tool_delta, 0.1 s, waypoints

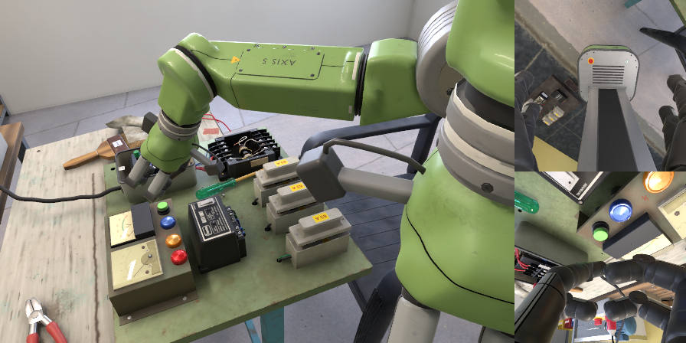R -195 409 490, -42 88 20, -42 0 -91, 0, tips 0 0 146, 18 12 108, -18 11 108, -18 -11 108. L 100 245 119, 0 100 0, 41 0 91, 126, tips 18 74 147, 18 -74 147, -18 -74 147, -18 74 147. Camera 1277, -3 62 78, 100 5 0

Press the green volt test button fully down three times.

R500500500500501500500t500500500i500500500m500500500r500500500 L500500500
